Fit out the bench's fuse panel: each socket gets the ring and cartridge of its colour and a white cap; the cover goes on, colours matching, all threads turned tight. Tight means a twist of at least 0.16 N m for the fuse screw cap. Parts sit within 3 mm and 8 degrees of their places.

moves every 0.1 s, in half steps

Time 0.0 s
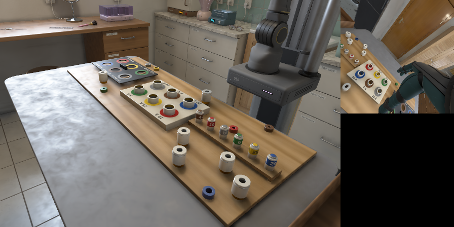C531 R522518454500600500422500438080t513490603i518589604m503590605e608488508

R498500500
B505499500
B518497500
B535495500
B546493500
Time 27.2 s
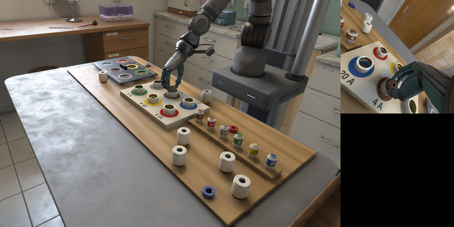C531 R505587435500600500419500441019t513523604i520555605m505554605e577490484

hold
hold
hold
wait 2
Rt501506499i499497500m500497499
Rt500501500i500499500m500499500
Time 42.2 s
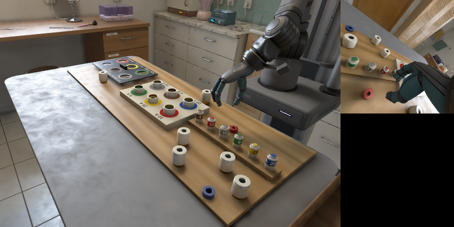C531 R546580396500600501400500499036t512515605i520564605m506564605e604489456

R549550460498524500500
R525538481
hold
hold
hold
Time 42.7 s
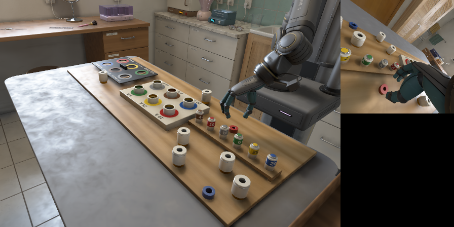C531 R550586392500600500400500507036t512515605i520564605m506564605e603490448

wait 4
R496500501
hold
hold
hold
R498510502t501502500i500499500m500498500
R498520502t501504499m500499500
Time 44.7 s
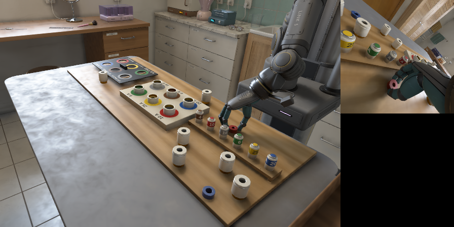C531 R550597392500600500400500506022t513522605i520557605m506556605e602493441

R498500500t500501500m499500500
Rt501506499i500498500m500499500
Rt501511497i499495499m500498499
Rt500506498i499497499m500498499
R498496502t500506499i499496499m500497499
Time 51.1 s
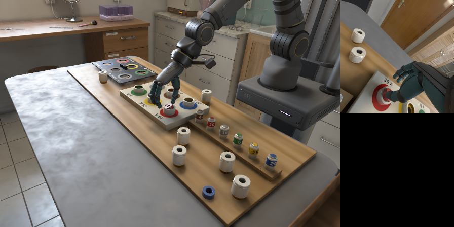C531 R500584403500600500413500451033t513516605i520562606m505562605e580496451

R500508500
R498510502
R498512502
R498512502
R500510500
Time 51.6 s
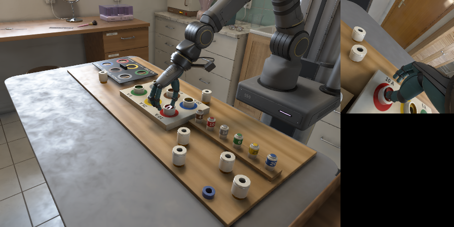C531 R500587403500600500413500451033t513516605i520562606m505562605e579497450

R500510500
R500510500
R500512500
R500512500
R500512500
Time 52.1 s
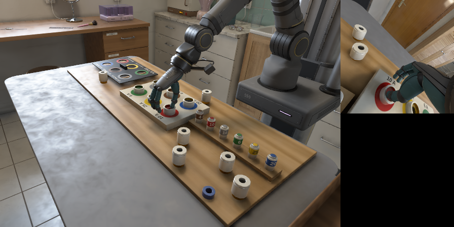C531 R500588403500600500413500451032t512517604i520562606m505562605e578498450

R500510500
hold
hold
R500498500t501498500m501501500
R500494500
R500486500
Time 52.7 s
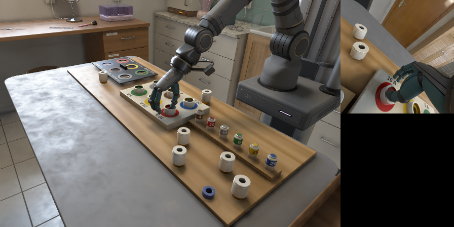C531 R500589403501600500413500451033t512517604i520562606m506563605e578498450

R500478500
hold
hold
R498494502t500501500
hold
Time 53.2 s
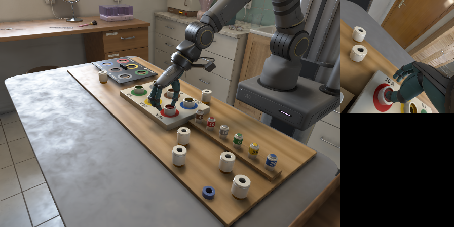C531 R500586403500600500413500451034t513516604i520562606m506563605e579497450

hold
hold
R504484488500498500500t500499500i500501500m500501500
R510470471
R525464433500496500500
R538470392500494500500
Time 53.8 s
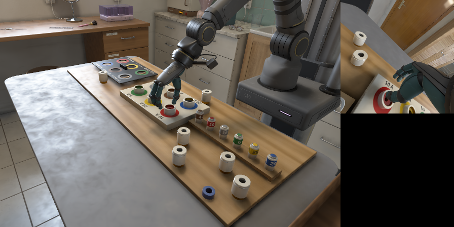C531 R501583399500600500413500450035t513516604i520563606m506564605e581496449

R550482359500492500500
R557490340500490500500
R559494334500490502500
R562498332500490500500
R562498330500490500500
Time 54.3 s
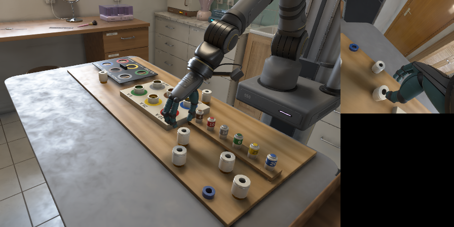C531 R511581370500600500416500445035t513515604i520563606m506564605e584501436

R562500330500490500500
R562504332500490500500
R558512344498492502500
R546526379498494502500
R531536417498494502500
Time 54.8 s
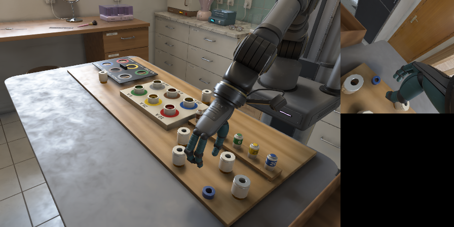C531 R523582339500600501419500441035t513515604i520563606m506564605e585513419

R515532458
R507520481
hold
hold
hold
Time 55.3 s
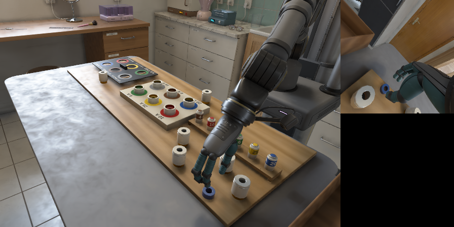C531 R525586334500600500421500439035t513515604i520563606m506564605e585518416

hold
hold
hold
R498498504
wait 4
R498508502t500502500i500498500
R496520501t500506499i500496499m500498499
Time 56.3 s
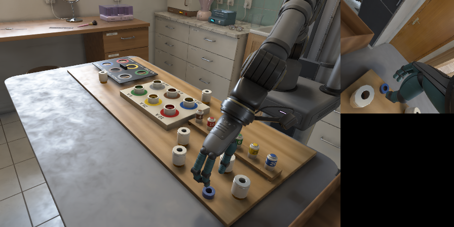C531 R525586334500600500421500439035t513516604i520563606m506564605e585518416

R494534499t500502500i500498500m500499500
R494542499t500499500i500501500
R494546499i500502500m500499501
R496544501t500501500i500497500
R498534502t500504500i500495500m500496500
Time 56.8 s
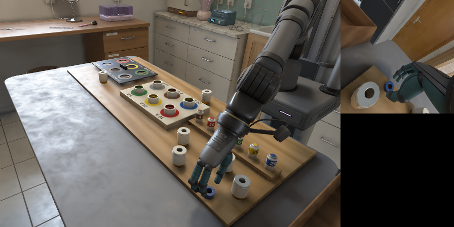C531 R524594334500600500421500439032t513517604i520562605m506562605e584521414

R500522502m500495500
R500512500t500504500i500495500m500495500
Rt500503500i500495500m500495500
Rt500503500i500495500m500495500
Rt500499500i500499500m500495500
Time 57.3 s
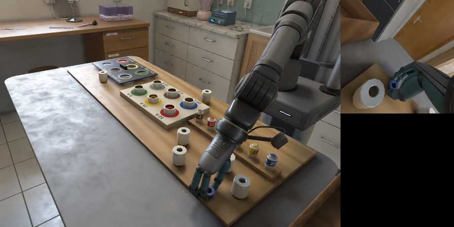C531 R524597334500600500421500439021t513521604i520555606m506556605e583523413

Rt500501500i500499500m500499500
Rt500506499i499497499m500499499
Rt501512497i499494498m499497498
Rt500509498i499495499
R499496504t500509498i499495499m500496499
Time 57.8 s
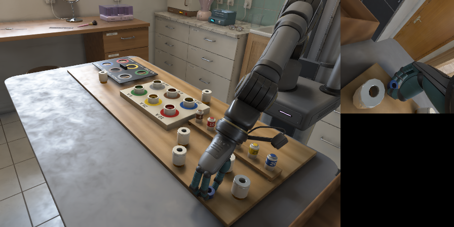C531 R524597334500600500421500439019t513522604i520553605m505555605e583523413

R499478510
R497460524500498500500
R494444562500496500500t501509498m500495498
R493438604500494498500t501510498i499494498
R490444644500492498500
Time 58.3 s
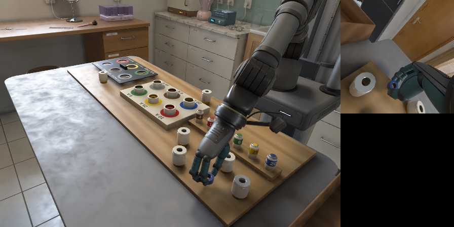C531 R523592338499600500421500438019t513522604i520553606m506554605e584514419

R489456668500490498500t501511497
R489466678500490500500t501512497m499495498
R491472682502490500500
R491472682502490500500
R489474684502490500500
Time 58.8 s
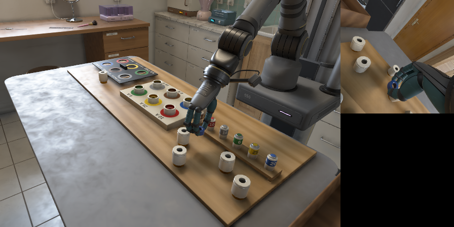C531 R521583373500600499425500433018t513522604i520553605m505554605e586497442

R489474684502490500500
R487476684502490500500
R489486680502490500500
R488500670500490500500
R491522632500490500500
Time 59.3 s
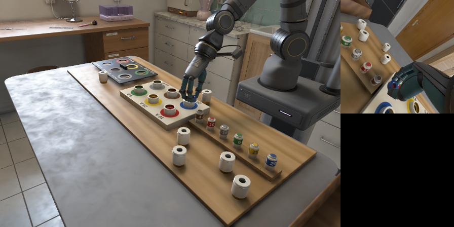C531 R519580407500600500430500429018t513522604i520553605m505554605e592490461

R493536588
R496534546
hold
R499510508
hold
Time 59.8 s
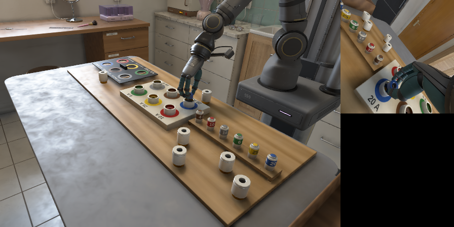C531 R519585419500600500432500427018t513522604i520553605m505554605e591490465

hold
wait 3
R498500498
hold
hold
hold
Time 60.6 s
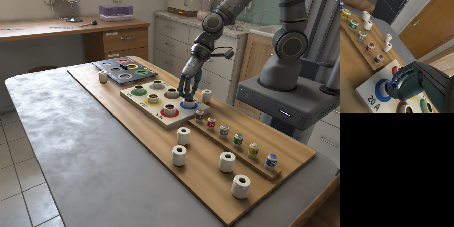C531 R519585418500600500432500427018t513522604i520553605m505554605e591490465

hold
R500502500
R502504498
R502506498
R502508498
R500510500
R500510500
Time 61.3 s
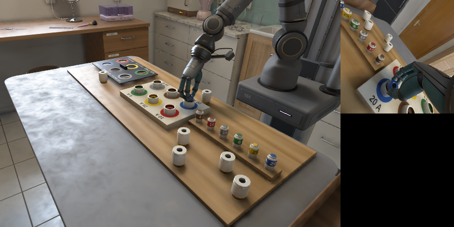C531 R519586418500600500432500427018t513522604i520553605m505554605e590490465

hold
hold
R498502500
hold
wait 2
Rt500509498i500496499m500496499
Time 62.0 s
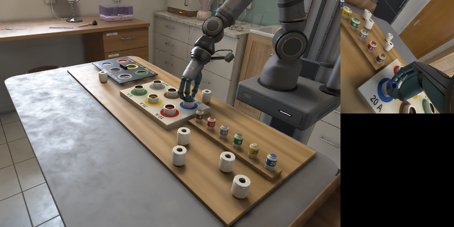C531 R519587418500600500432500427018t513522604i520553605m505554605e590491465

Rt500503500i500498500m500499500
Rt500499500i500501500m500501500
Rt500499500i500502500m500501500
Rt500499500i500503500m500502500
Rt500498500i500503500m500503500
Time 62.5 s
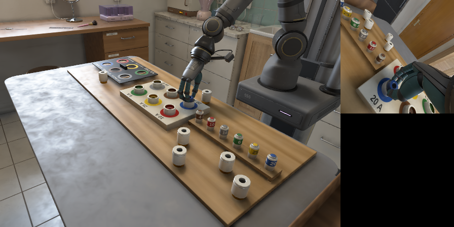C531 R519587418500600500432500427023t512520605i520555605m505556605e590491465

Rt500494500i500508500m500506500
Rt500495500m500506500
Rt500497500
hold
hold
hold
R500498500
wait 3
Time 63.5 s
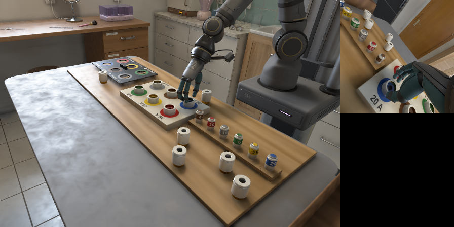C531 R519587418500600500432500427034t512516605i520562605m505562605e590491465

R506488487t501501500
R514476468
R531464431500502500500
R548458395500504500500
R559456370
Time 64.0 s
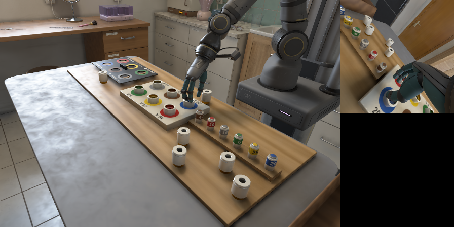C531 R523583410500600500432500427033t513517605i520562605m505562605e594490462

R562458363500506500500
R553472384
R539488412
R523498446
hold
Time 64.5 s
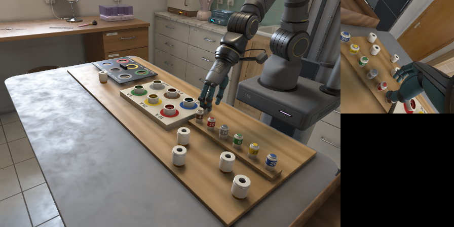C531 R532578390500600501430500429033t513517605i520562605m505562605e596490457

hold
hold
hold
hold
R498510500t500501500
R496522499t500506499i500497499m500497499
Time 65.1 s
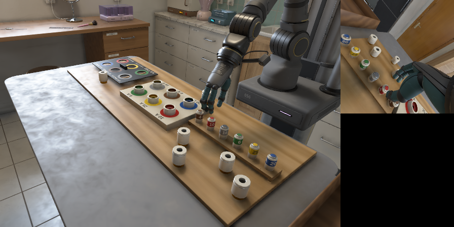C531 R533578388500600500430500429033t513517605i520562605m505562605e596490456

R496536499t500501500i500498500m501498500
R496546499t500507499i500496500m500497500
R498548500t500498500i500500501m500500501
R498546500t500501500i500498500m500498500
R500536500t500503500i500495500m500495500
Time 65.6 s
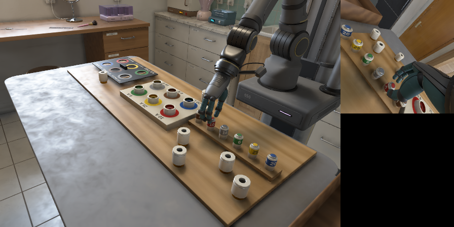C531 R532587388500600500430500429026t513520604i520559605m505559605e591491454

R498524500t500503501i500494500
Rt500504500i500495500m500495500
Rt500504500i500494500m500495500
Rt500502500i500494500m500495500
R500502502t500501500i500499500m500499500
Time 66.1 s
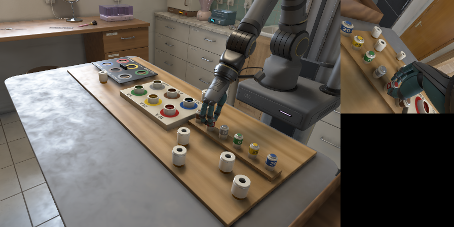C531 R532589388500600500430500429017t513523605i520552606m505553606e590492452

R500502502t500509497i499497498m500497498
Rt501517494i498494497m500494497
Rt502521493i498491497m500491496
Rt502519493i498490497
R498496500
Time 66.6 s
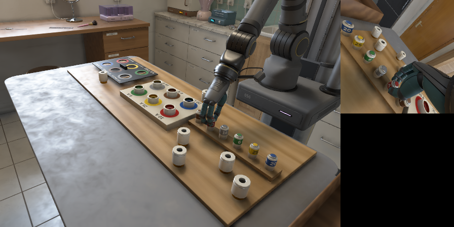C531 R532589388500600500430500429014t513526604i520552605m505553605e590492452

R498480500500502500500
R494458503500504500500t502518494i499489496
R476428515500510500500
R450408530500518500500
R415416552500526500500
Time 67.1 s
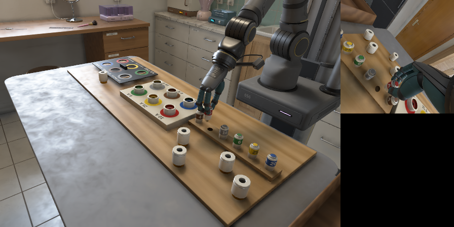C531 R530581390500600500427500432014t513525604i521552605m506553605e593490455

R388438568500530498500
R371470580500530500500
R371496580500530500500
R397520565500524500500
R432534544500518500500
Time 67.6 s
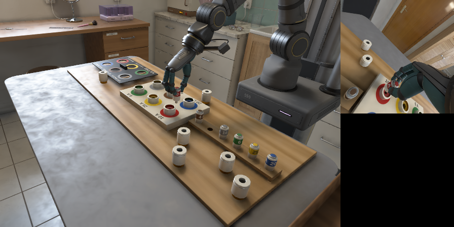C531 R506575404500600500414500448014t513525604i521552605m506553605e587492457

R465532524
R485520510
hold
hold
hold
Rt503520493m499490496
